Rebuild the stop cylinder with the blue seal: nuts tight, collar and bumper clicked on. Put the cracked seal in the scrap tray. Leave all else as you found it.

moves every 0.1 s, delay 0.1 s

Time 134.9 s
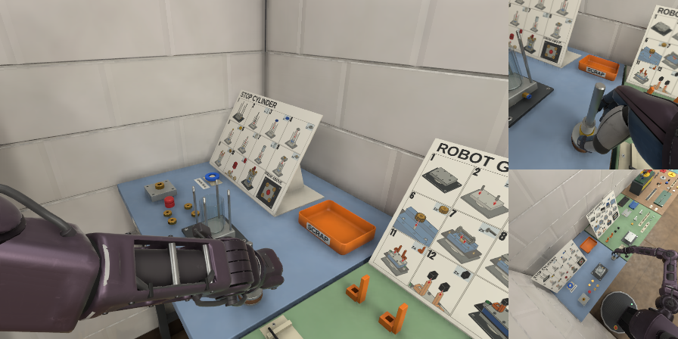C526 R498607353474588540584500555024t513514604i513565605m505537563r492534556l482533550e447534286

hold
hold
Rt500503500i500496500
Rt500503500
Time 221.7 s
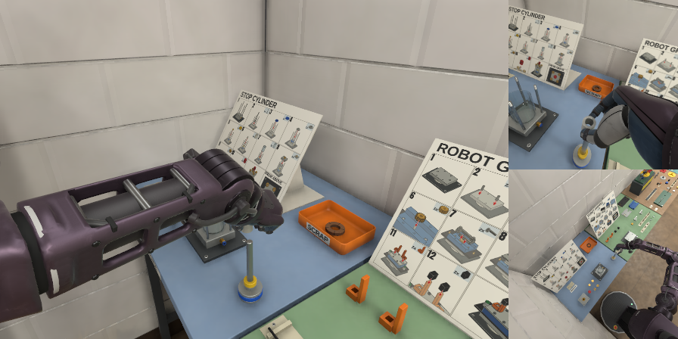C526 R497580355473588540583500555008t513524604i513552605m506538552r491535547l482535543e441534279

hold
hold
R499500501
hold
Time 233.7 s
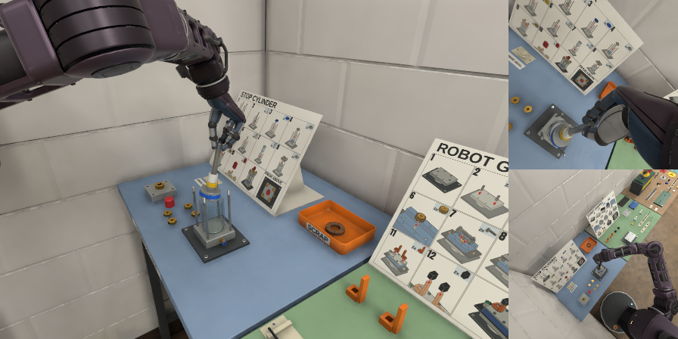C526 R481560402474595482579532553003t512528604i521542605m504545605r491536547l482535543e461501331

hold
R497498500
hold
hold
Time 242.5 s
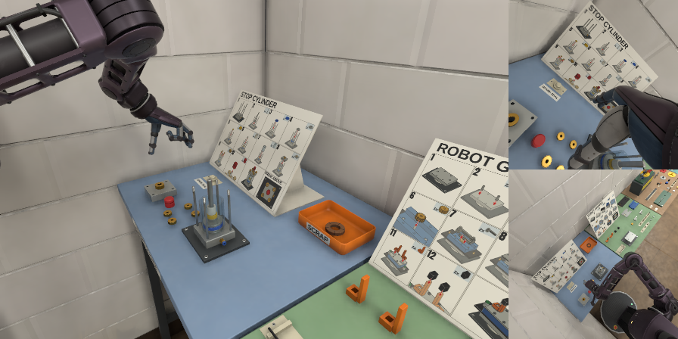C526 R442573433500600499584500555080t513489603i520589604m505590605r491534555l482533550e453499367

R467531537e487547541
R473541530e493562529
R480549522e494568521
R487555514e493567511
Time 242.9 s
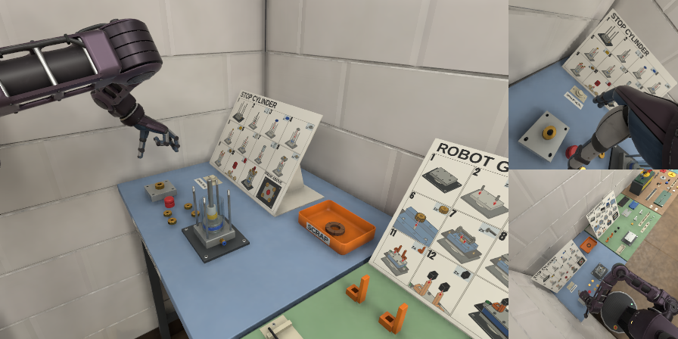C526 R429585448500600500584500555080t513489603i520589604m505590605r491534555l482533550e447515384

R493551507e493557504
R497541502e495545498
R499527500e498529495
R500513499
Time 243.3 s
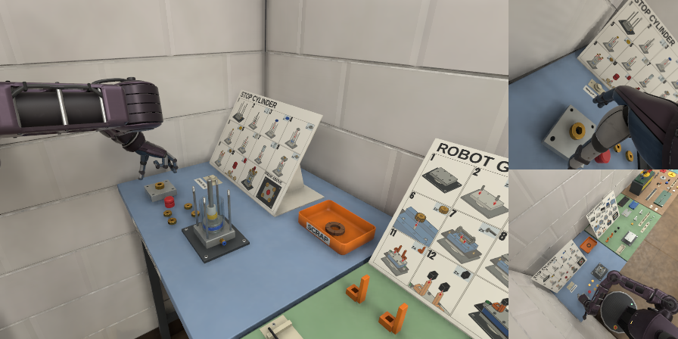C526 R425604452500600500584500555080t513489603i520589604m505590605r491534555l482533550e444537387

hold
hold
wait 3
R500500499
hold
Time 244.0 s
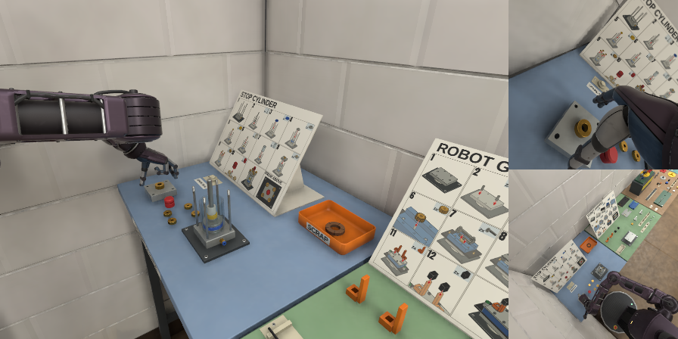C526 R425607452500600500584500555080t513489603i520589604m505590605r491534555l482533550e443541386

hold
hold
R499508499500499500500e499510498
R499516499500498500500e498520495
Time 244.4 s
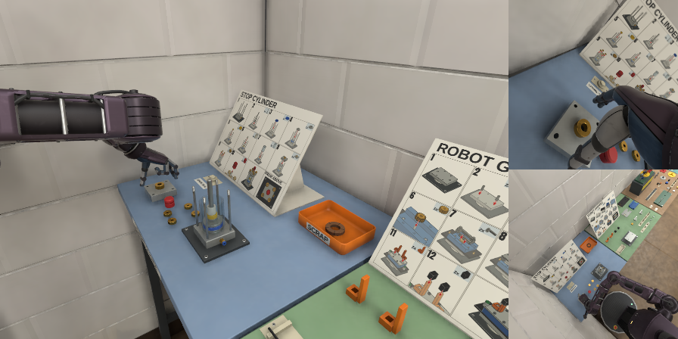C526 R426607452500600500584500555080t513489603i520589604m505590605r491534555l482533550e444541386

R499520499e497526493
R499518499e496523494
R499512499e497515496
Re498506499
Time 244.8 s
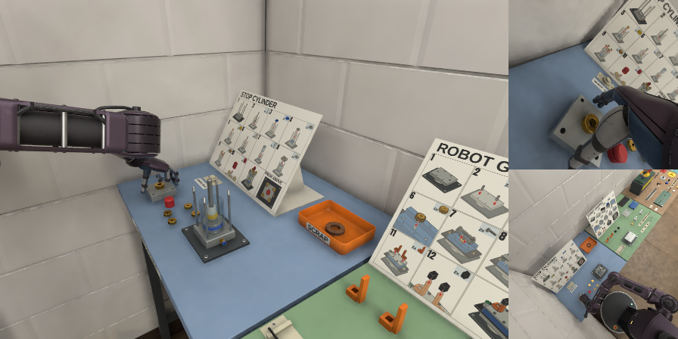C526 R426614451500600500583500556080t513489603i520589604m505590605r491534555l482533550e443549384

hold
hold
hold
Rt500505501i500495501m500495500
hold
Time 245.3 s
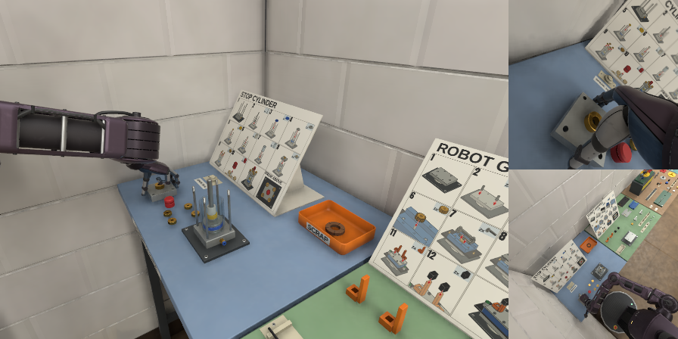C526 R426615451500600500583500556080t513489603i520589604m505590605r491534555l482533550e442551384

Ri500494501m500495500
Rt500507500i500495500m500495500
Rt500502500i500499500m500495500
Rm500495500
Rt500507502i500497501m500498501
Rt500515502i500492501m500495500r500500498l501500498
Rt500522501i500490501m500491500
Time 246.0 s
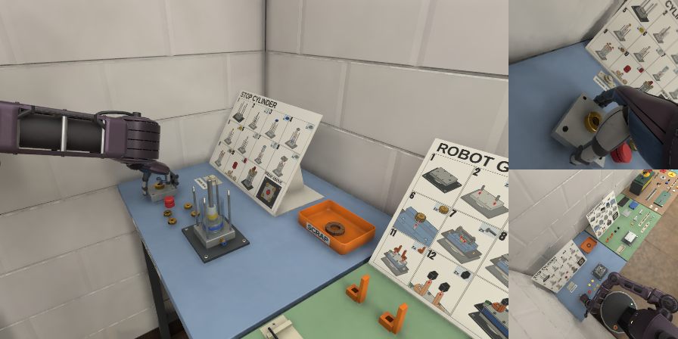C526 R426616451500600500583500556076t513494604i520584605m505583605r491534555l482533550e442551384

Rt500522501i500490501m500490500r500500497
R499494500l501500498
R499483500i499490502r500500498e504481505
R500468501t501520501r500500498l500500498e507463508
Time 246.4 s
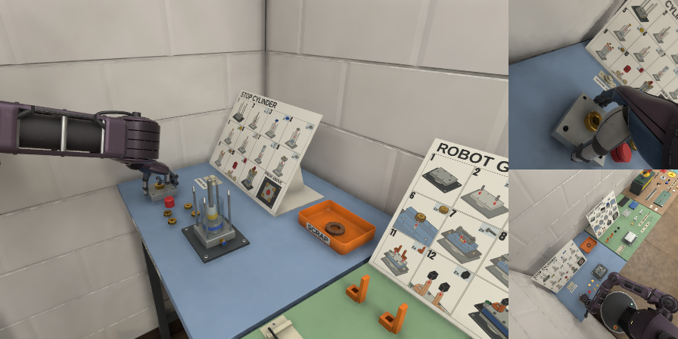C526 R425615451500600500583500556073t513497604i520583605m505583605r491534552l482533548e442551384

R499453501r500500498l500500498e507449510
R499445499e506444507
R501443497r500501498l500501498e506444501
R505443493
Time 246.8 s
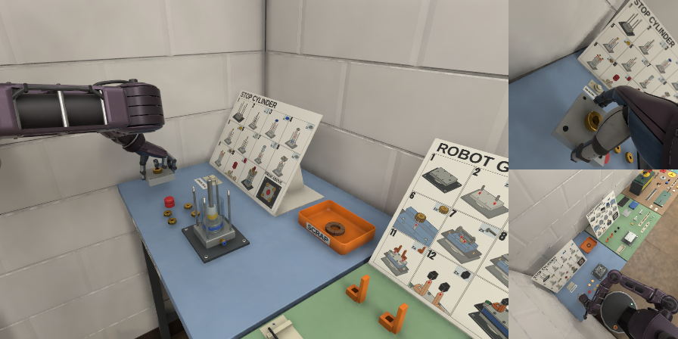C526 R426600452500600501583500556073t513497604i520583605m505583605r492533550l482533545e445533386

R510444488e509451486
R517451480r500501498l500501499e509445478
R524457473e509444470
R529466466499500500500
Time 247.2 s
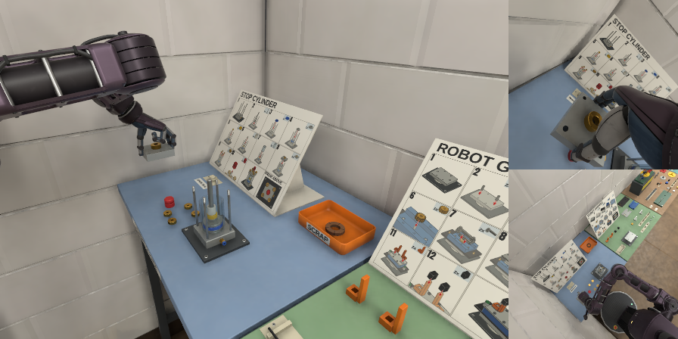C526 R430579447500600501583500556073t513497604i520583605m505583605r492535548l482534544e449513381

R533476461
R535487459
R537493458e518495449
R537496458e515497447
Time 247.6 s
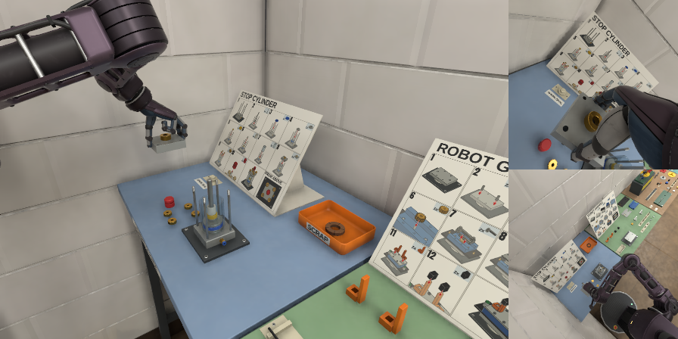C526 R443569433500600500583500556073t513497604i520583605m505583605r492535547l482535543e456503364

R537497458500501500500e511498447
R536499458
R536498458
R535498459
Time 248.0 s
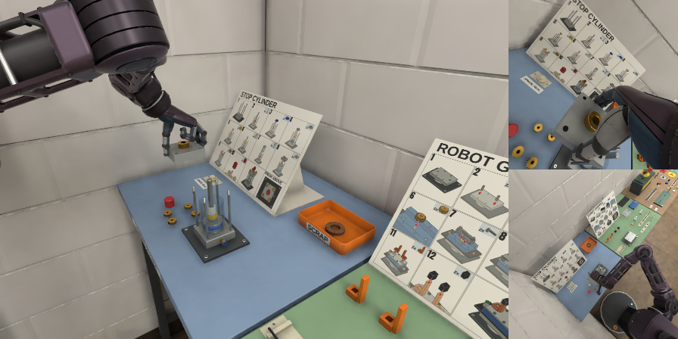C526 R458569416500600500583500556073t513497604i520583605m505583605r492535547l482535543e461502343

R535498459e497503450
R529503466499501499500
R518510478
R507512490
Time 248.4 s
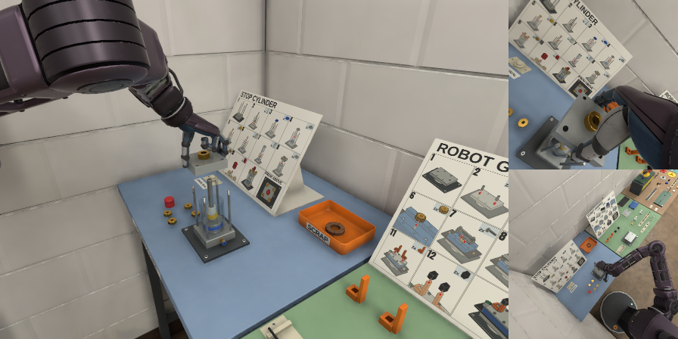C526 R472569401500600500583500555073t513497604i520583605m505583605r492535547l482535543e461504323

R502507498
hold
hold
R498498500
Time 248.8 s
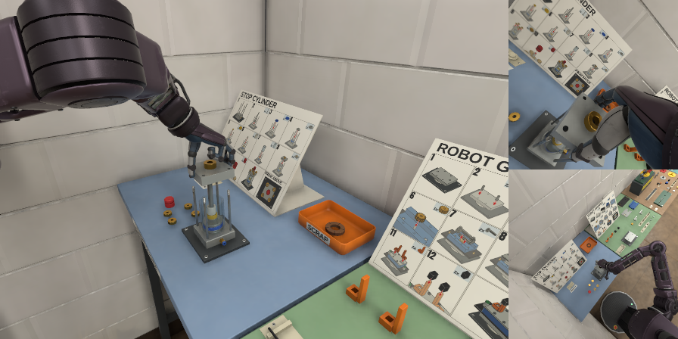C526 R475573398500600500584500555073t513497604i520583605m505583605r492535547l482535543e462507321

R498498500
hold
R497498501
hold
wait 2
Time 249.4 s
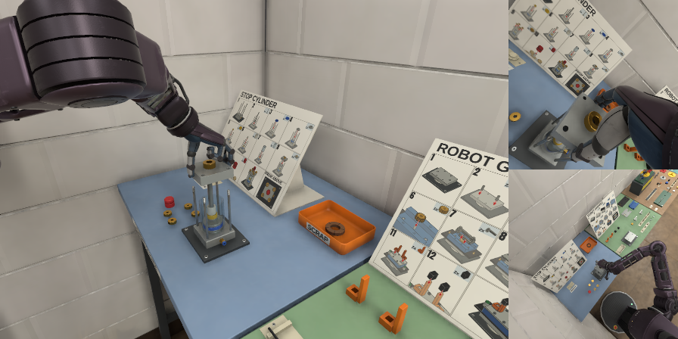C526 R475573398500600500584500555073t513497604i520583605m505583605r492535547l482535543e462507321

R498501499
R497504498
R497506499
R498506500
R499503500500500500500
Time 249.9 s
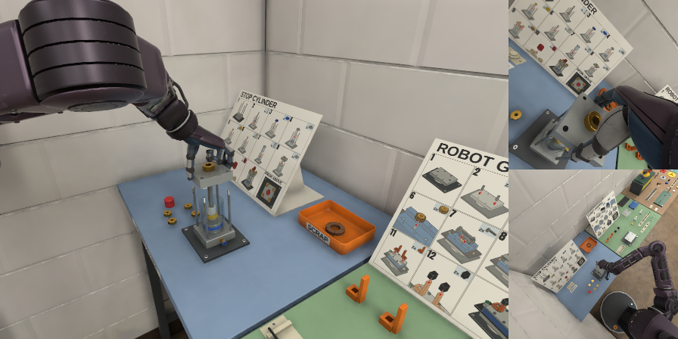C526 R474574398500600500584500555073t513497604i520583605m505583605r492535547l482535543e462508321

hold
hold
hold
R499507501
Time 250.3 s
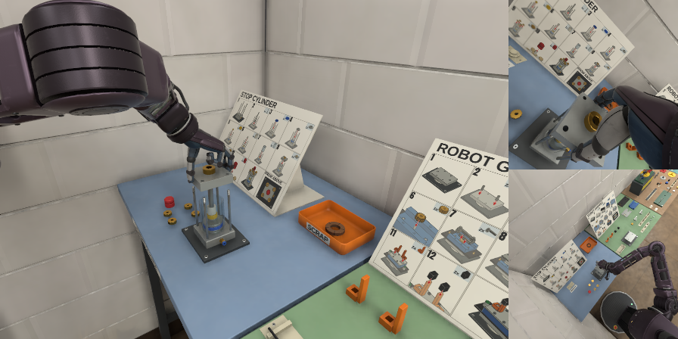C526 R474576398500600500584500555073t513497604i520583605m505583605r492535547l482535543e462509321

R500514501
R500516501
R499511501
R498506501
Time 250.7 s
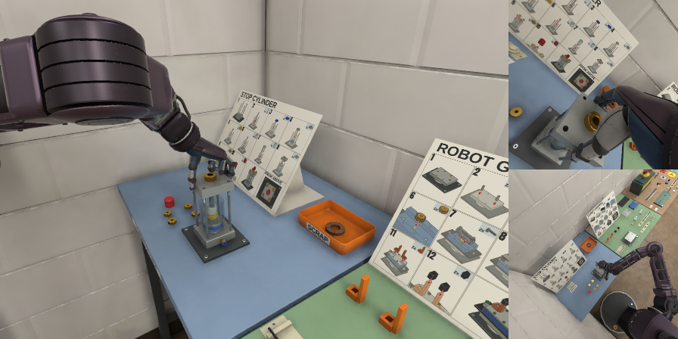C526 R475581398500600500584500555073t513497604i520583605m505583605r492535547l482535543e463512322

hold
hold
hold
hold
R499507500
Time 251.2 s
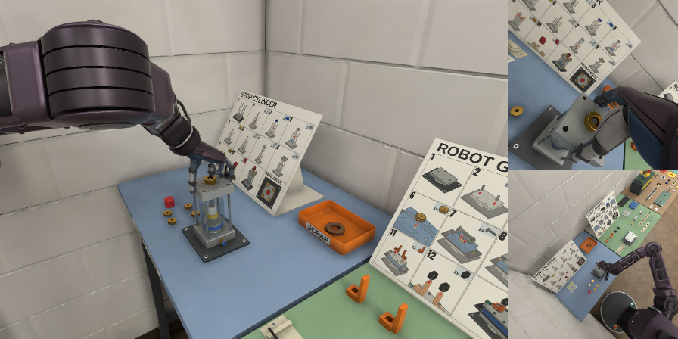C526 R475582398500600500584500555073t513497604i520583605m505583605r492535547l482535543e463513322

R499515500e502507503
R498518500e502509504
R499513501e501507504
R498507500
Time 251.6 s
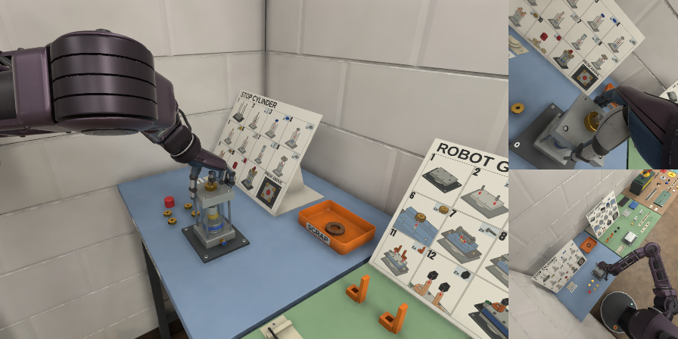C526 R475587398500600499584500555073t513497604i520583605m505583605r492535547l482535543e464515324

hold
hold
R500500501
hold
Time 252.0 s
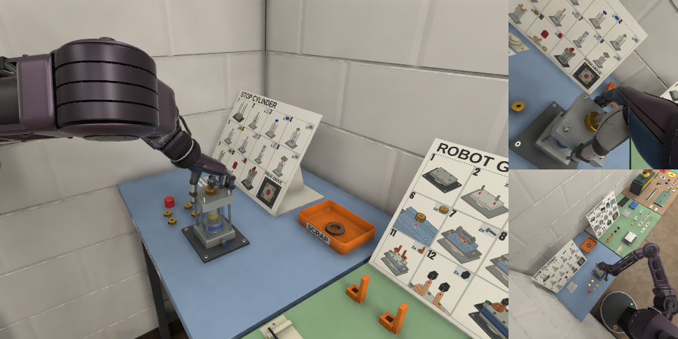C526 R474589398500600500584500555073t513497604i520583605m505583605r492535547l482535543e464516324

R499500501t500510501i500495501m500495500r500501500
Rt499500500i500499500m500499500r500500499
Rt500498500i500502500m500502500r500499500
Rt500497500i500504500m500505500r500499500
Rt500495499i500505499m500507500r500500501l500500501
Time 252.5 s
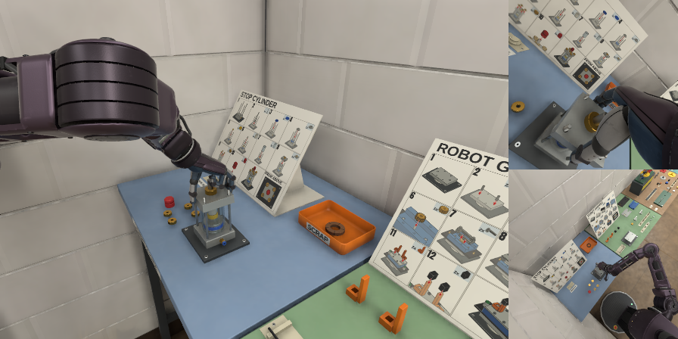C526 R475589398500600500584500555077t512494604i520584605m505583605r492535547l482535543e464516324

Rt500495499m500505500r500499503l500499503
Rt500497499r500499506
Rl501498503
Rl501499503
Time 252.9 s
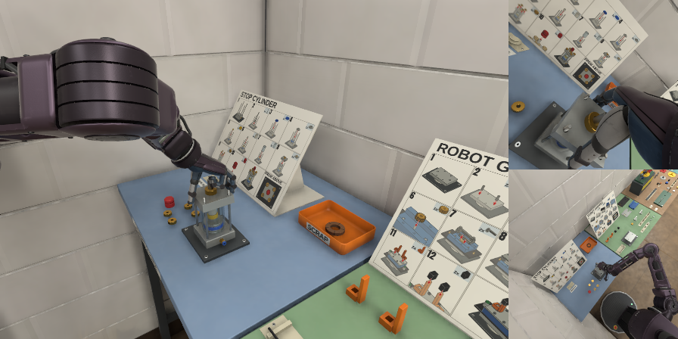C526 R474589398500600500584500555080t512489603i520589604m505589605r492534550l481534546e464516324

Rr500500502
Rr500500502
Rl500500502
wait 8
R499496500
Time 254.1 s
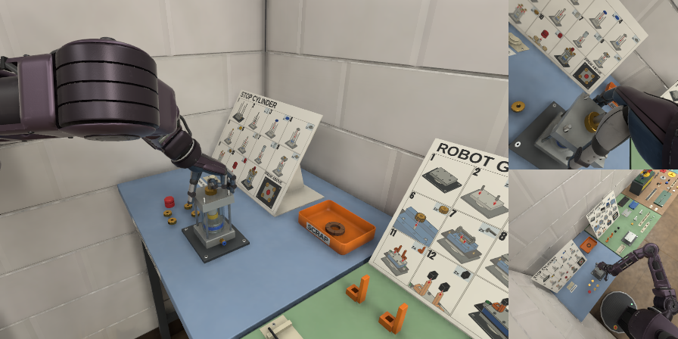C526 R474589398500600500584500555080t512489603i520589604m505589605r492533555l482533550e464516324

R499490500
R499481500
R499473501
R499472501
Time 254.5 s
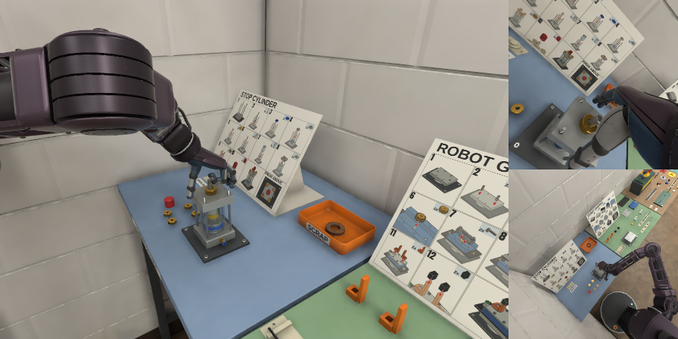C526 R475584398500600500584500555080t512489603i520589604m505589605r492533555l482533550e464515323

R498477501
R498485500e498490497
Re499493499
hold
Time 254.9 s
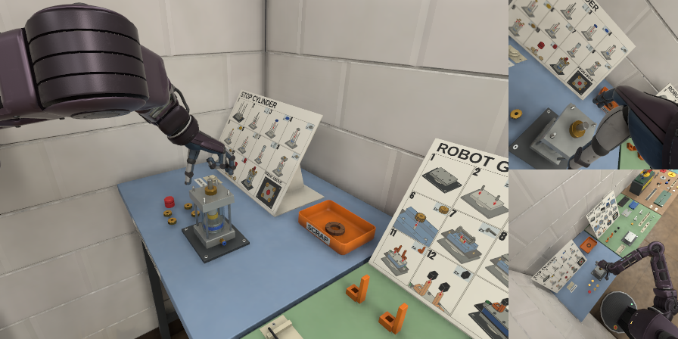C526 R474576398500600500584500555080t512489603i520589604m505589605r492533555l482533550e462510321

hold
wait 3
R499500501
R500500501
hold
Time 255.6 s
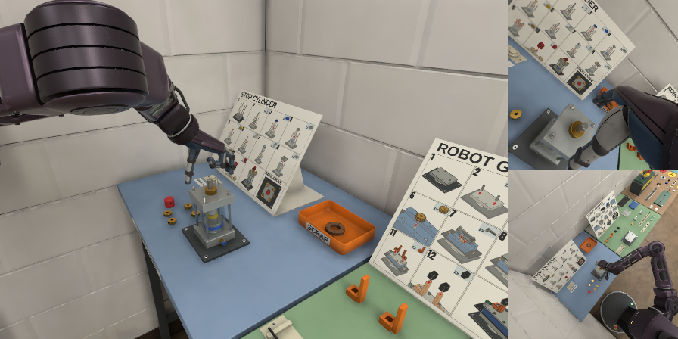C526 R474576398500600500584500555080t512489603i520589604m505589605r492533555l482533550e462509321

hold
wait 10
R491495504500502500500t500504502i500498501m500498500
R482491509500503500500t500518502i500485501m500488500
R469492517500506500500t500517502i500486501
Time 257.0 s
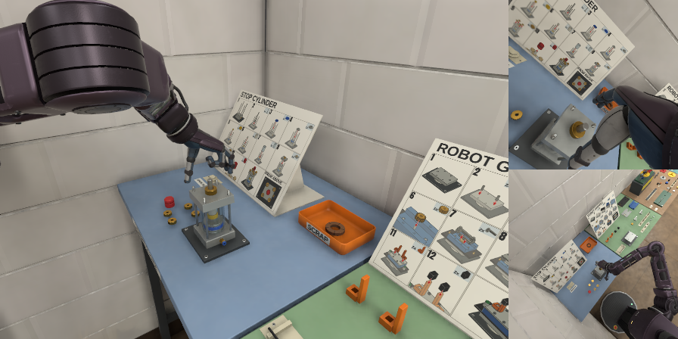C526 R473575399500600500584500554080t512490604i520588605m505588605r492533555l482533550e462509322

R459496523500508500500t500510500i500489500m500489500e501487541
R453503526500509500500t500504500i500491500m500488500e496478556
R453509525500509500500t500512499i500489500m500488500e489473565
R459522521500508500500t500501498i500490500m500488500e485481566
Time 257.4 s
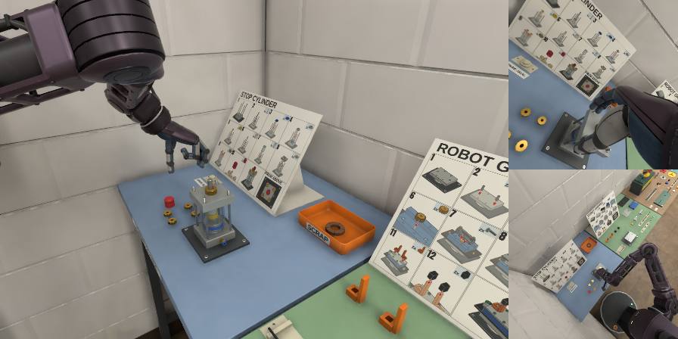C526 R457575407500600500589500545053t512506606i520571606m505572606r492533555l482533550e462503337

R467534517500507500500t500505499i500495500m500495500e487499560
R478545511t500502500m500498500e494522546
R487551506500502500500t500504499i500496499m500497499e501537531
R495553502t500503500i500498500m500497500e506547516
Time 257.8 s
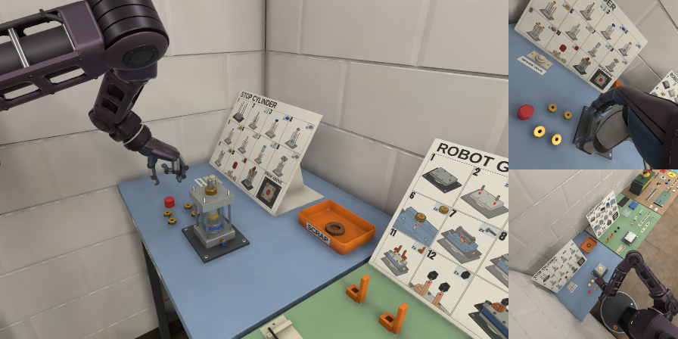C526 R446589413500600500593500537040t512512605i520564606m505565606r492533555l482533550e457502360

R498551501500501500500i500499500m500499500e505548510
R498541500t501507499i500497499m500497499l500500499e502538507
R498529500t500503500i501500500m500499500l501500500e500526505
R499515500t500506499i500497499m500496499l500500499e500513502
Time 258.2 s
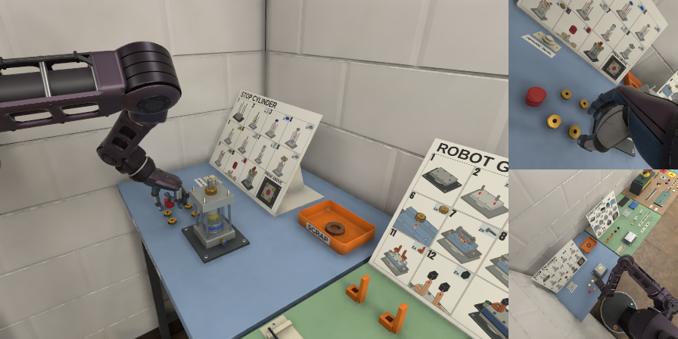C526 R445608413500600499593500536031t513517604i520560605m505561605r492533555l482533550e458520366

R499505500t500499500i500502500m500501500l500500501e500503501
Rt500499500m500501500
hold
hold
R498507500
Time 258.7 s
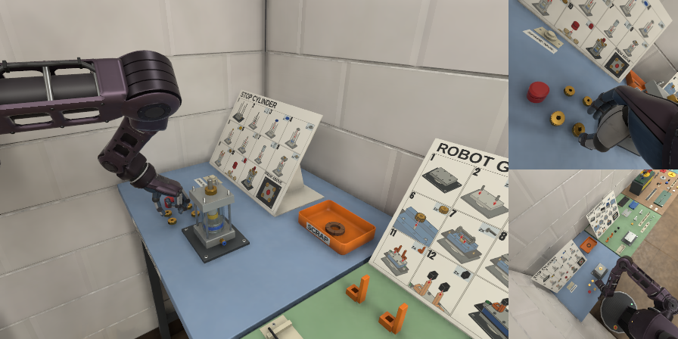C526 R445610413500600500593500536031t513517604i520561605m505561605r492533555l482533550e458523367

R497513500
R497517500
R498515501
R499510500501500500500
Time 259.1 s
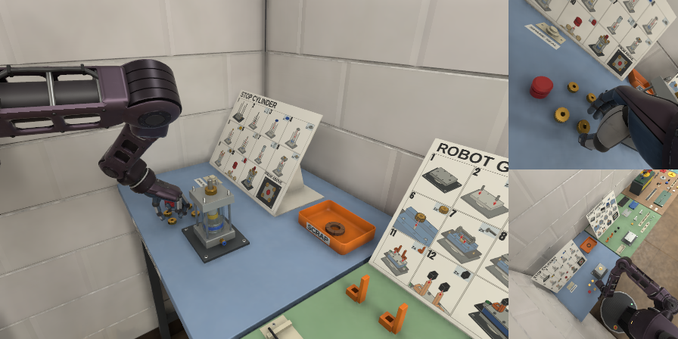C526 R444615413500600500593500536031t513517604i520562605m505561605r492533555l482533550e458527368

hold
R499500500
hold
hold
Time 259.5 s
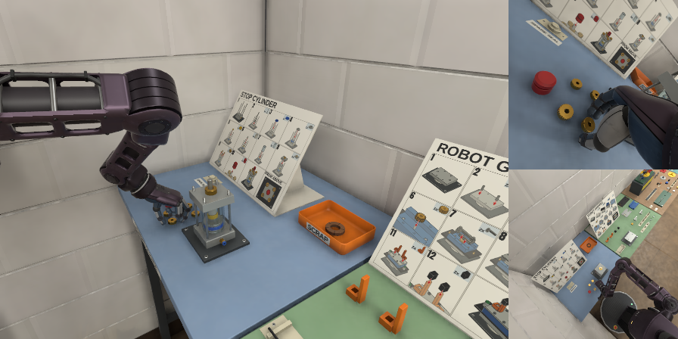C526 R444617413500600501593500536031t513517604i520562605m505561605r492533555l482533550e458529368

Rt500505500i500496500m500496500
hold
Rm500496500
Rt500504500i500496500m500496500
Rt500503500m500496500
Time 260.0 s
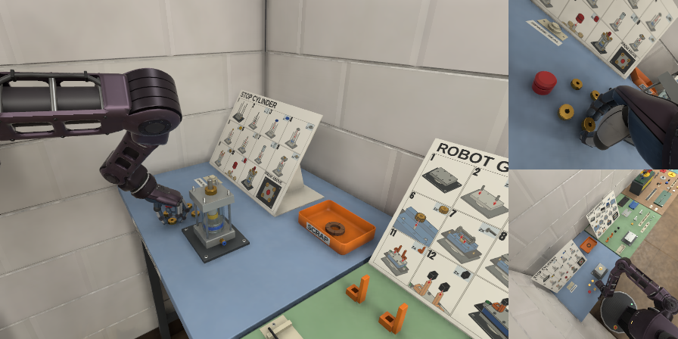C526 R444617413500600501593500536023t513521604i520558605m505558605r492533555l482533550e458529368

Rt500503500i500497500m500496500
R499500500t500503500i500496500m500496500
Rt500499500m500501500
Ri500496500m500501500
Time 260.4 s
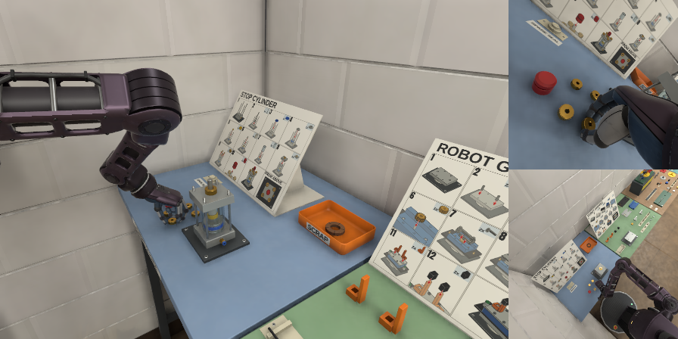C526 R444617413500600501593500536017t513524604i520554605m505554605r492533555l482533550e458529368

Ri500496500
Rt500505499i500499500m500497499l500500499
Rt500508498i499499499m500496499r500501498l500500498
R499494500t500507499r500500497l501500498
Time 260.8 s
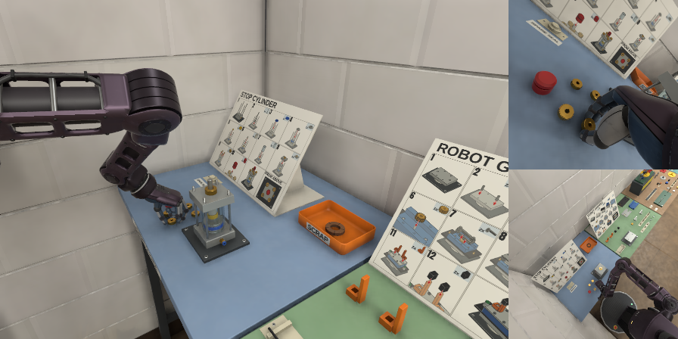C526 R444617413500600501593500536017t513523604i520551605m505554605r492533555l482533550e458529368

R499483500i499498499l501500498e501484500
R499468501t500506499i500497499m500496499r500500498l501500498
R499455501t500507498i500496499r500500498l500500498
R499446501t500508498m500495498r500500498l500500498e501458488
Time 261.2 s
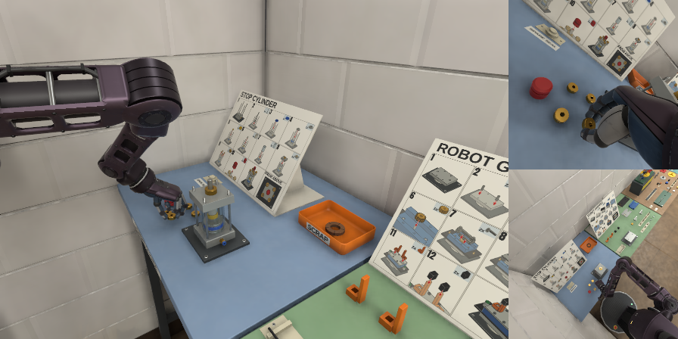C526 R444611413500600501593500536015t513525604i519552605m505554605r492534552l483533548e458524367

R499443500t501509498r500500498l500500498e495446491
R501443498499501500500t501510497i499496499m500494498r500500498e490441491
R506444494499504500500t501511497r500500498l500501498e488443485
R513452487499509500500i499495499m499493498r500501498e487448479
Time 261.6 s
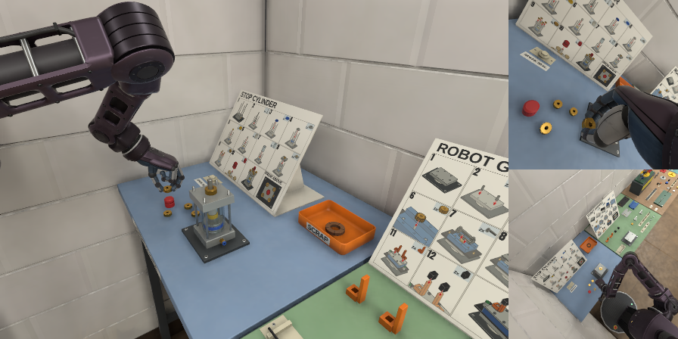C526 R445590413500600501593500536014t513525604i520551605m505553605r492534550l482533545e457504363

R522463479500514500500t500511497e490461474
R528475474500517500500e496476471
R531487471499519500500e502491471
R532495471499520500500r499501499l500501499e504498474
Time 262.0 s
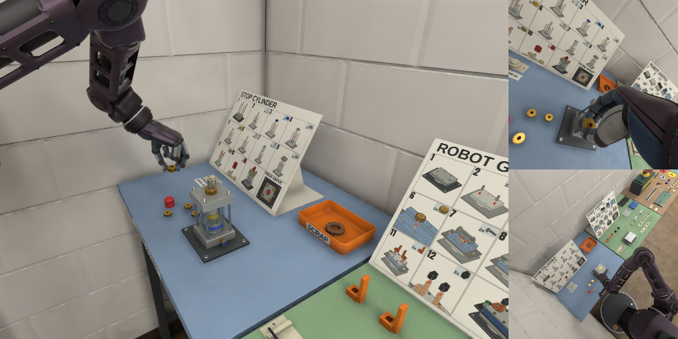C526 R453574405500600501598500520014t513525604i520551605m505553605r492534548l482534544e454488353

R532499471499520500500e505501476
R531502472500519500500e505503478
R529506473499518500500
R522512479499514499500
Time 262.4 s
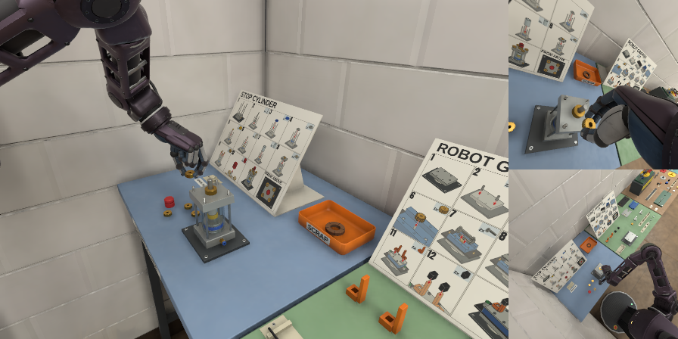C526 R466573394499600500600501493014t513525604i520551605m505553605r491535547l482535543e456489343

R512519488499508499500
R503518496
R499510500
R499502501
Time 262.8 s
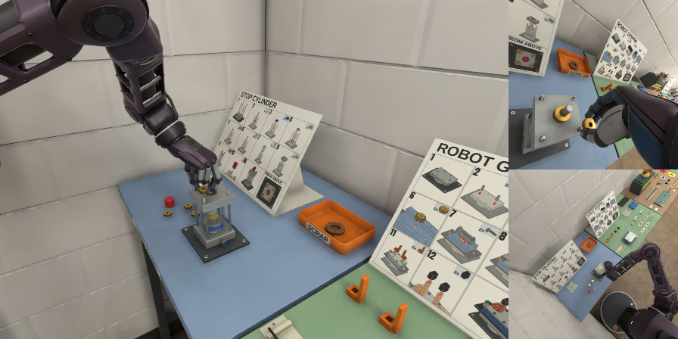C526 R472580388499600499598500480014t513525604i520551605m505553605r491535547l482535543e458493341

hold
hold
R498501500t499511497m500493497r500501500
R498502500501500500500
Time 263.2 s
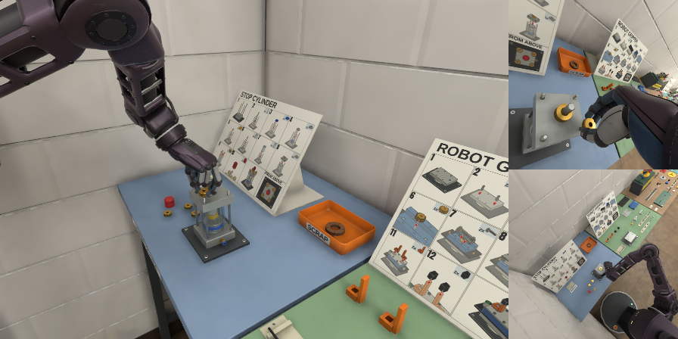C526 R472580388500600499598500480014t513525604i520551605m505553605r491535547l482535543e458494341

R498503500
R499503500
R500503501
hold
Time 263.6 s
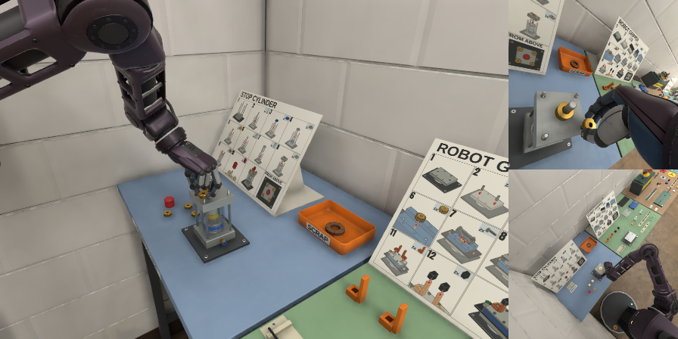C526 R472582388500600500598500480014t512525604i519551605m505553605r491536547l482535543e459495341

hold
R498500501
R497500501
R497499500
